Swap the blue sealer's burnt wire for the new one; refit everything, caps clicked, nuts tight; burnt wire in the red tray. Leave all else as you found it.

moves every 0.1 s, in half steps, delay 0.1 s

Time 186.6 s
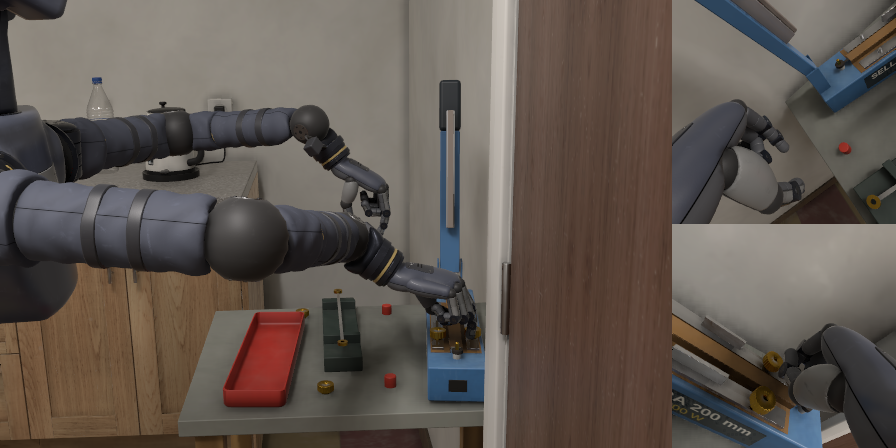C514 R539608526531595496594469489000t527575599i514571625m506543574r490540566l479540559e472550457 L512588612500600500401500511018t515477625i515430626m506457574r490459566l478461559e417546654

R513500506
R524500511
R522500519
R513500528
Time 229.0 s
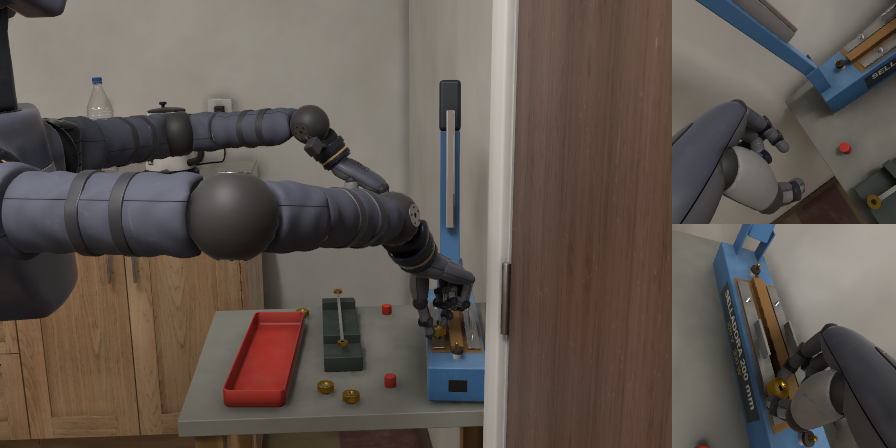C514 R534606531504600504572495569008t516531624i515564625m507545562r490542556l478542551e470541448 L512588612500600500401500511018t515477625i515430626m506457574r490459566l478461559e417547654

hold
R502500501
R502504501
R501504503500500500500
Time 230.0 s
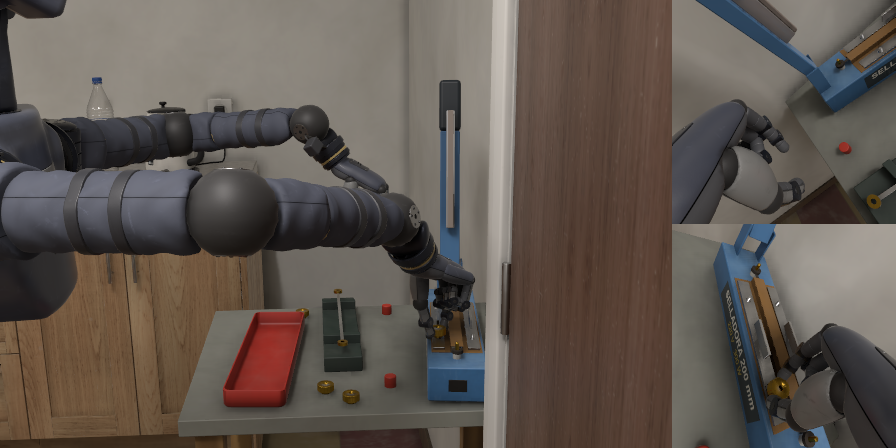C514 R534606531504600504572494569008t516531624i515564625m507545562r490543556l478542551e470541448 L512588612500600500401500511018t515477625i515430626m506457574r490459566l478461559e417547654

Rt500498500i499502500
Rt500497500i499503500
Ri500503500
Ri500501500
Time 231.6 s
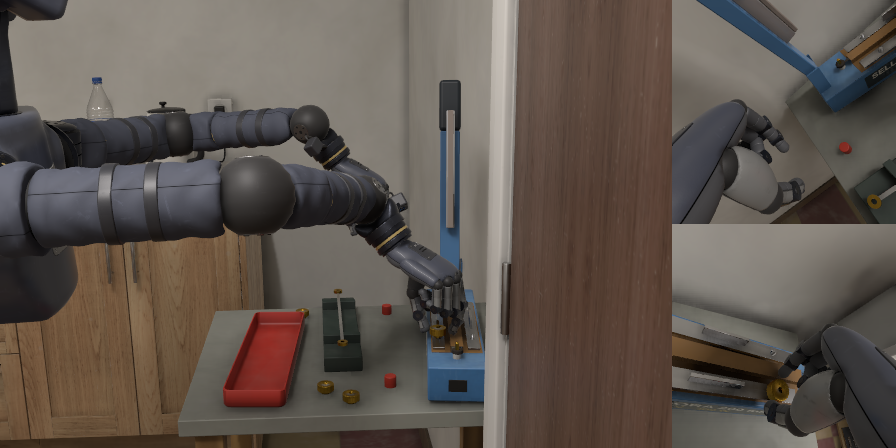C514 R534605531506600497585494448015t515525625i515568625m506543571r490541564l478540557e473542472 L512588612500600500401500511018t515477625i515430626m506457574r490459566l478461559e417547654

R497504501499584502500m500500502r500500502l501500502e481560603 Le502500501
R495504502499554502500m500500502r500499501
R495508497499520502500m500501502r500499501
hold
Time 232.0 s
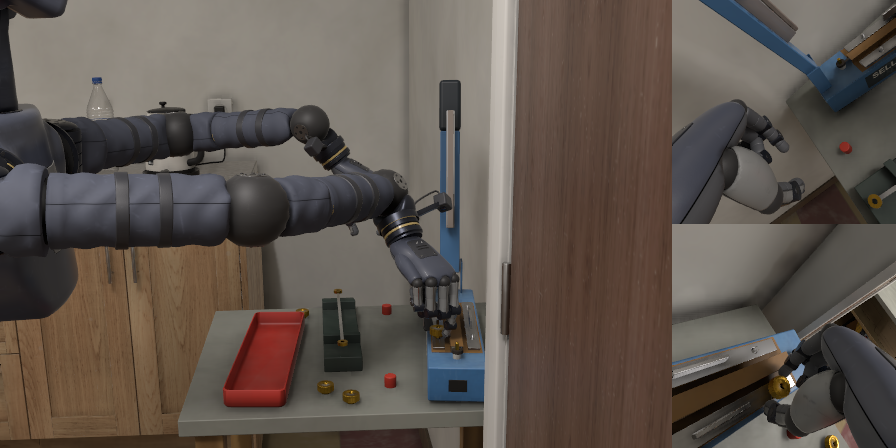C514 R534606532503600494550493414016t515525625i515569625m506543573r490541566l479539559e470550492 L512588612500600500401500511018t515477625i515430626m506457574r490459566l478461559e417547654

hold
Rt500504500i500498500
R500502500t500506500i500496500
hold
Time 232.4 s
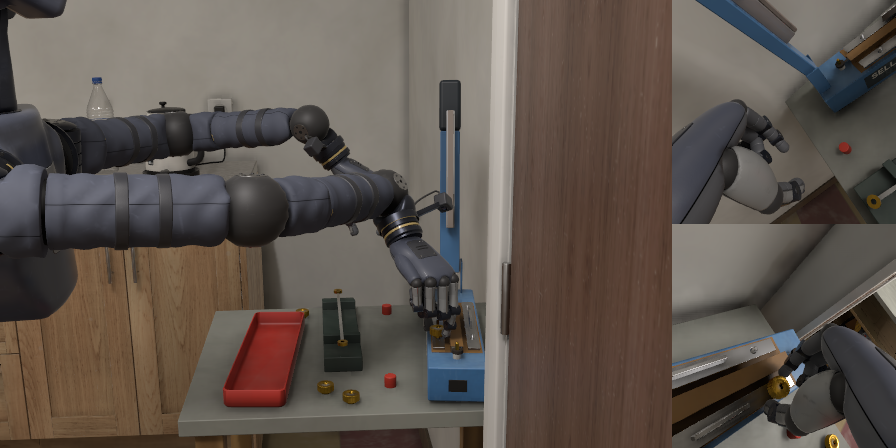C514 R534606531503600494550493414014t515527625i515568625m506544574r490540566l479539559e470551493 L512588612500600500401500511018t515477625i515430626m506457574r490459566l478461559e417547654

R499500497t500505500i500496500
Rt500505500i500501500
Rt500502499i500498499
Rt500508497i501493498m500500498r500500498l500500499
Rt501512496i502487497m500500497r500500497l500500497
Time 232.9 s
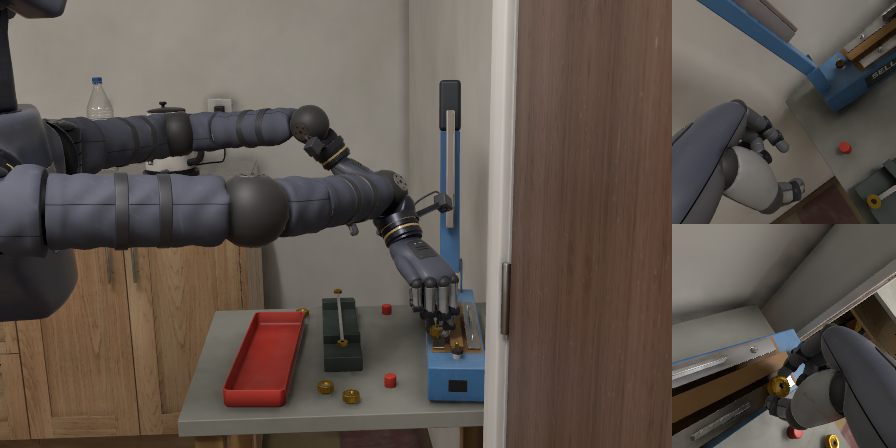C514 R534606531503600494550494414009t516531625i515566625m506544574r490540566l479539559e470551492 L512588612500600500401500511018t515477625i515430626m506457574r490459566l478461559e417547654

Rt501514495i502486496m500500497
Rt501513496m500500497r500500497
Rt501514496m500500497r500500497l501501498
Rm500500497l501501498
R500498500m500500497r500500497l501501498
R500494500m500500497l500500498
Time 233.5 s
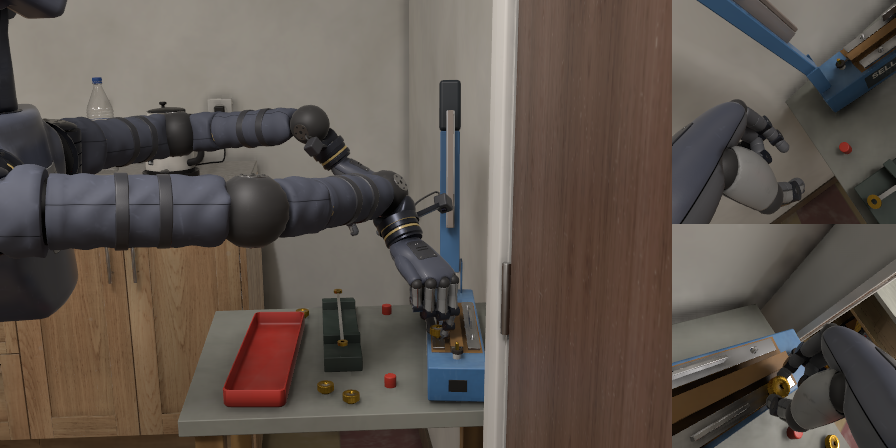C514 R534606531503600494550494414007t515532624i516564625m506544569r490540561l479540555e470551492 L512588612500600500401500511018t515477625i515430626m506457574r490459566l478461559e417547654

R500490500500496500500m500500497r500501497l500500498
R500492500500466500500
R501492498500432500500m500500497r500501498l500501498
R499492497501416498500
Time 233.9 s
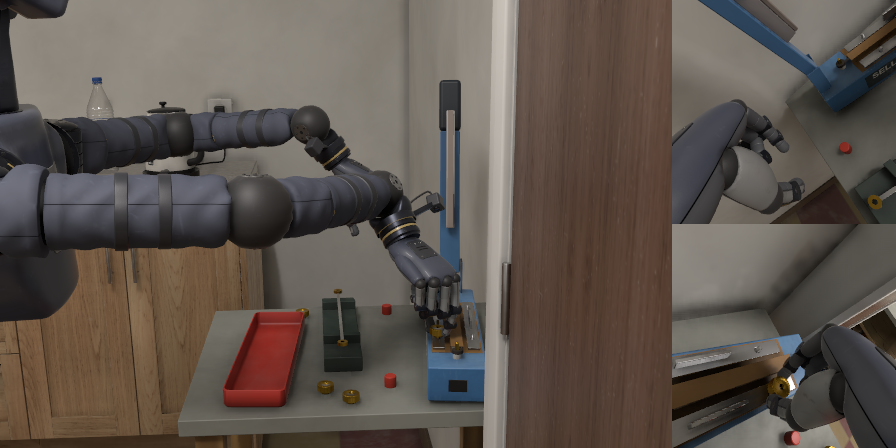C514 R534606531503600495565494424007t515532624i515564625m507544566r490541558l479541553e471550488 L512588612500600500401500511018t515477625i515430626m506457574r490459566l478461559e417547654

R499494497503412499500
R501494498502410501500m500501499r499501499l500501499e501492399
R500492500500410500500
R500492500500410500500
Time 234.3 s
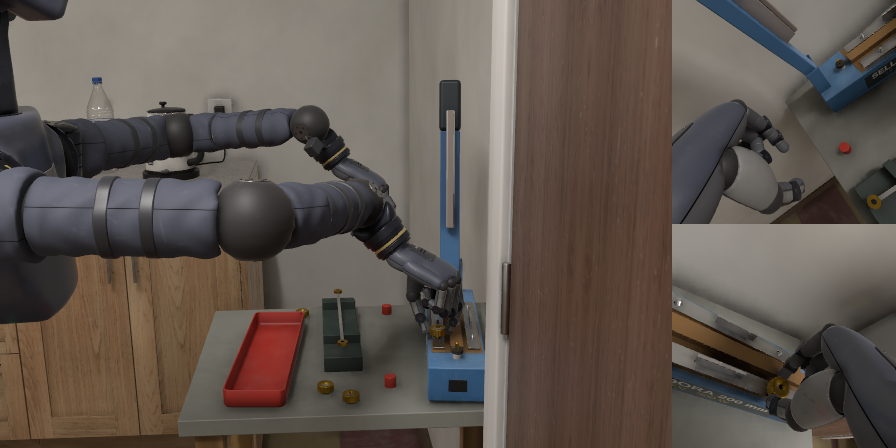C514 R534606531505600498598494480007t516532624i515564625m507545563r490542557l478542551e473547466 L512588612500600500401500511018t515477625i515430626m506457574r490459566l478461559e417547654

R500494500502410501500r500502499
R500494500502412501500
R500494500502416501500
R500496500503444499500e492488474
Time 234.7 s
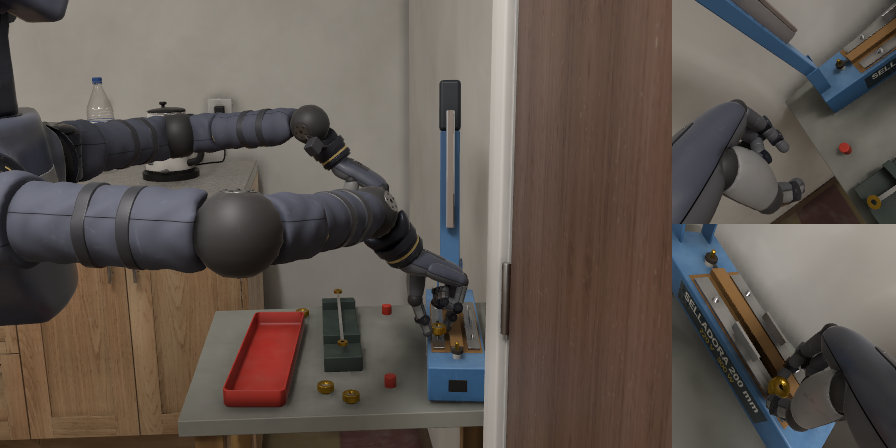C514 R534605531505600501589495546008t516532624i515564625m507545563r490543556l478542551e471547450 L512588612500600500401500511018t515477625i515430626m506457574r490459566l478461559e417548654

R501498498
hold
Re502494501
hold
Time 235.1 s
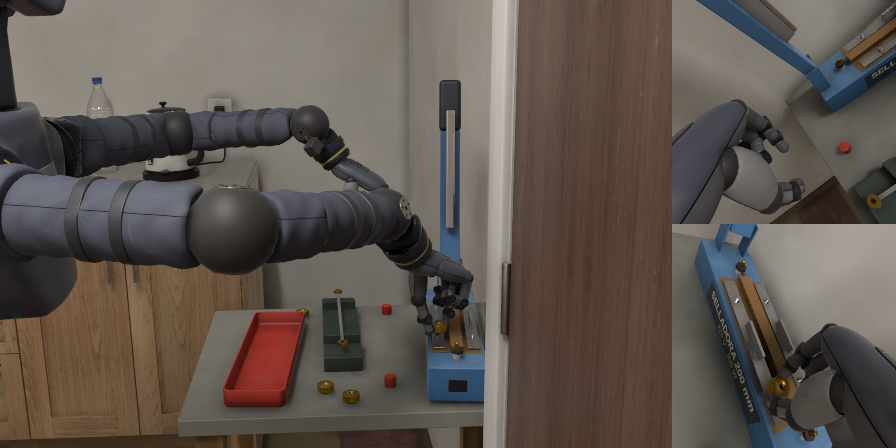C514 R534605531505600503580494560008t516532624i515564625m507545563r490543556l478542551e470545447 L512588612500600500401500511018t515477625i515430626m506457574r490459566l478461559e417546654

hold
hold
hold
R497488501
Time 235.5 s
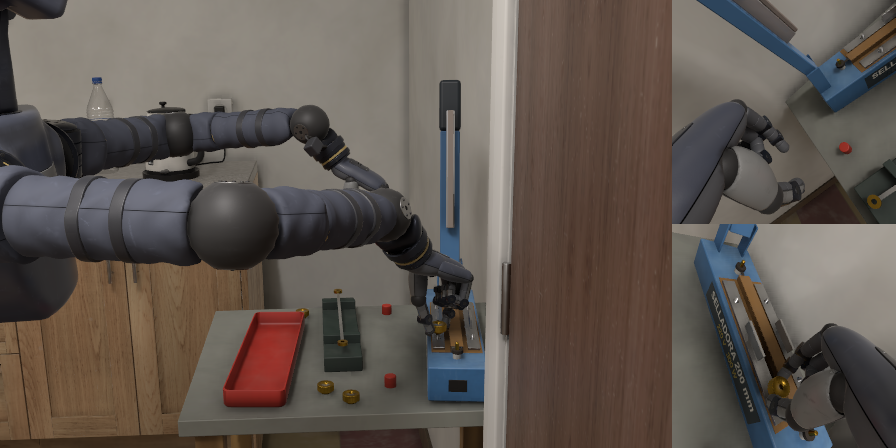C514 R534605531505600503580494560008t516532624i515564625m507545563r490543556l478542551e470544447 L512588612500600500401500511018t515477625i515430626m506457574r490459566l478461559e417547654

R493476501500504500500
R476484500500522500500
R455500497500542500500
R437516497500558500500
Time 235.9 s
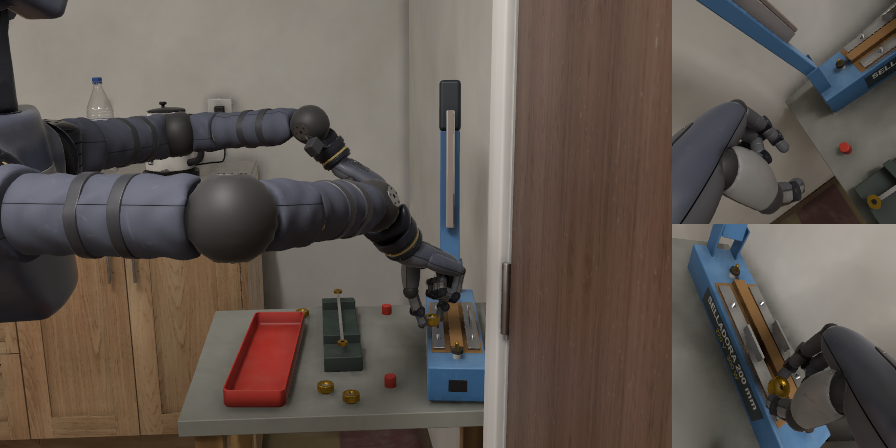C514 R530602531505600503586494550008t516532624i515564625m507545563r490543556l478542551e470542447 L512588612500600500401500511018t515477625i515430626m506457574r490459566l478461559e417547654

R428526500500570500500
R425542500500572500500
R431554501498568499500
R456562500497544501500
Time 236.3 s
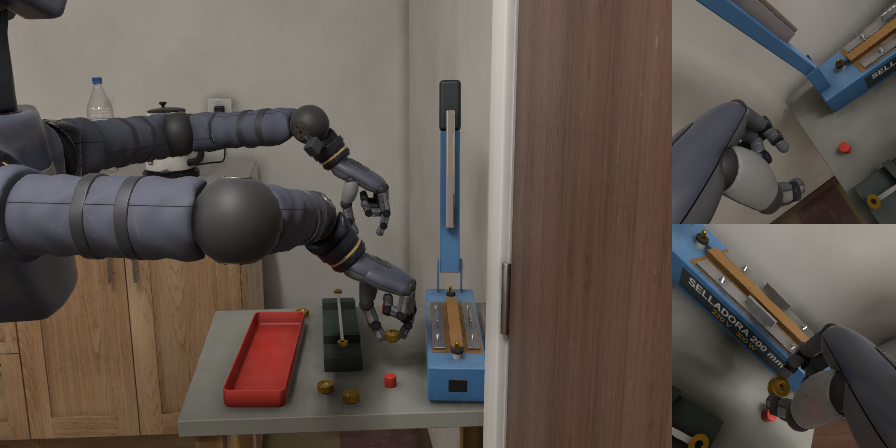C514 R516607530506600501599494508007t516532624i515564625m507545563r490543556l478542551e471544450 L512588612500600500401500511018t515477625i515430626m506457574r490459566l478461559e417547654

R483564499
R496552498
R498536499
R500518500
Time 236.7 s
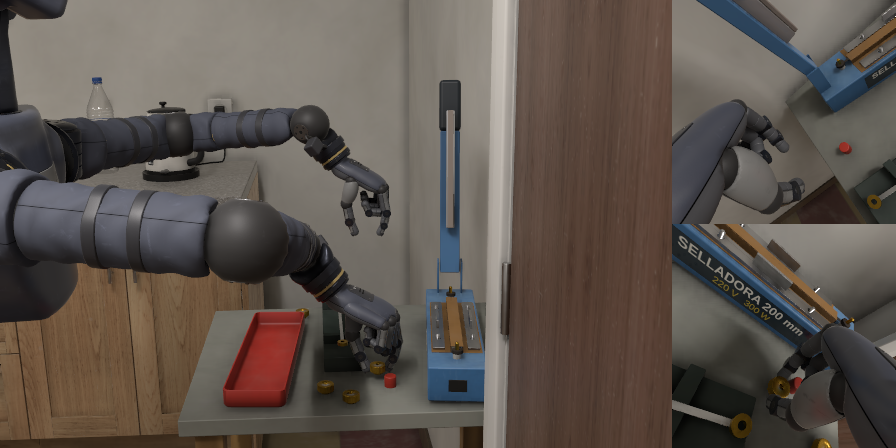C514 R511620530506600499599494489007t516532624i515564625m507545563r490543556l478542551e472551456 L512588612500600500401500511018t515477625i515430626m506457574r490459566l478461559e417547654

hold
R500502500500500500500
hold
Rt501511497i501490498
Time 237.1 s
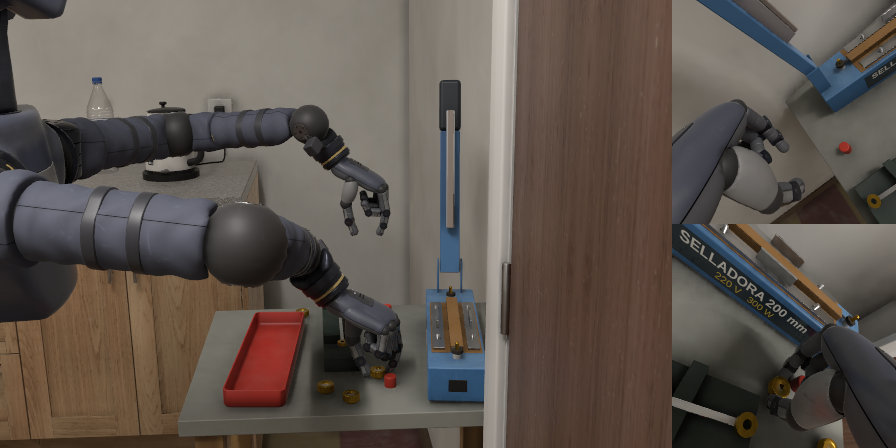C514 R511622530506600499599494489007t515532624i515564625m507545563r490543556l478542551e472552457 L512588612500600500401500511018t515477625i515430626m506457574r490459566l478461559e417547654

Rt500504499i500496499
Rt500499500i500501500
Rt500498500i500502500
Rt500496500i500502500
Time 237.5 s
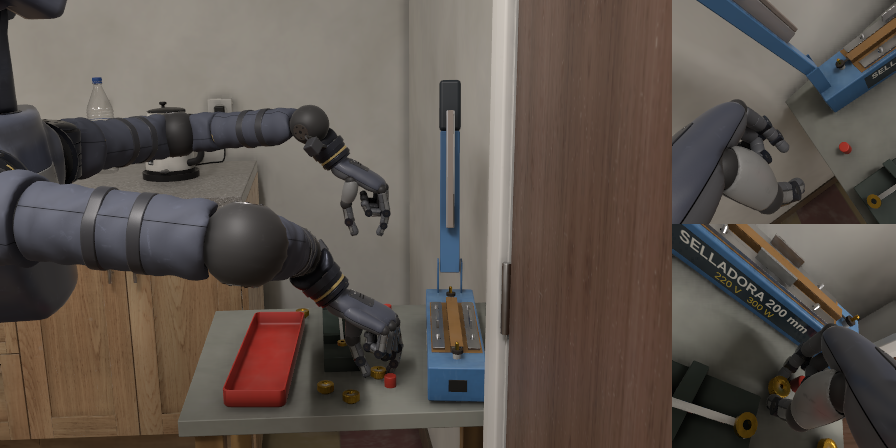C514 R511622530506600499599494489009t515532624i515566625m507545563r490543556l478542551e472552457 L512588612500600500401500511018t515477625i515430626m506457574r490459566l478461559e417547654

Rt500495500i500503500
R498502499t500491500i500505500m500499504r500499502l500500502
Rt500490501i500504500m500500506r500498506l501498505
Rt500490501i500501500m500500506r500498504l501497505
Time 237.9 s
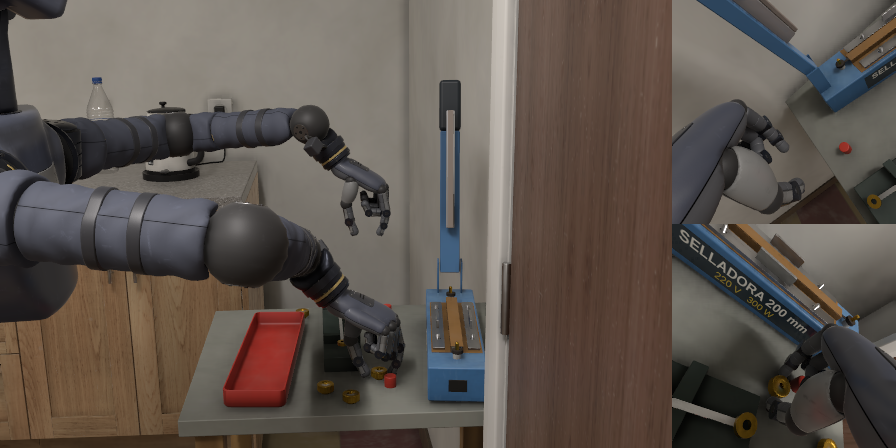C514 R511622530506600499599494489015t515528624i515570625m507544565r490543557l478542552e472552457 L512588612500600500401500511018t515477625i515430626m506457574r490459566l478461559e417547654

Rt500492501m500500506r500498506l501498505
R500500500t500493500m500500502r500499505l500500503
R502480501m500500502r500499505l500500502
R505456503m499500502r500500502l500500502
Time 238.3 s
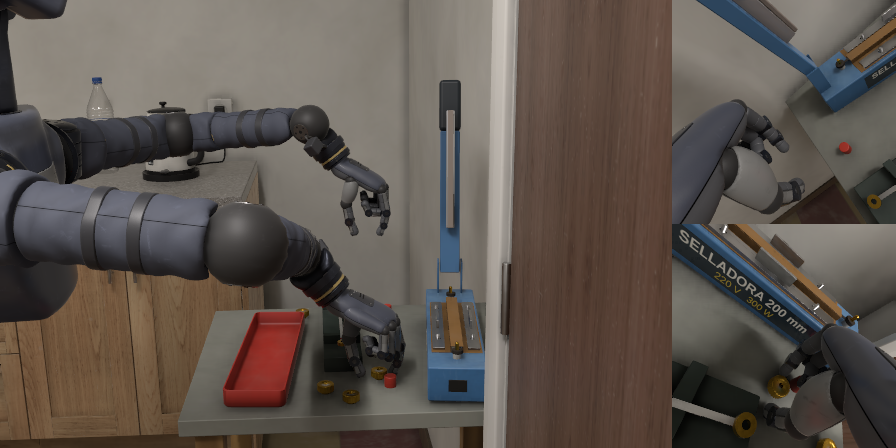C514 R511622530506600499599494489022t515520624i515571625m507544571r490540564l479540558e472552457 L512588612500600500401500511018t515477625i515430626m506457574r490459566l478461559e417547654

R526432510t500502500r500500501
R544424518t500504500
R547434522501500503500t500504500m500500502l500499501
R538454518t500503500
